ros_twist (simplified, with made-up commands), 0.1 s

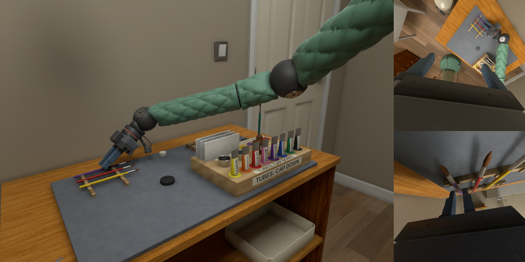R 969 -246 42, 35 71 -61, -89 45 0, 17. L 841 -35 624, 0 0 -100, 0 -100 0, 110. Camera 327 302 403, 44 -84 -31, -89 -45 -3

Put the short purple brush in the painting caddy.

right_twist: {linear: {x: 0.020, y: 0.036, z: -0.031}, angular: {x: 0.00, y: 0.00, z: 0.00}}
right_gripper: {position: 0.017}
left_twist: {linear: {x: 0.000, y: 0.001, z: 0.000}, angular: {x: 0.00, y: 0.00, z: 0.00}}
left_gripper: {position: 0.110}
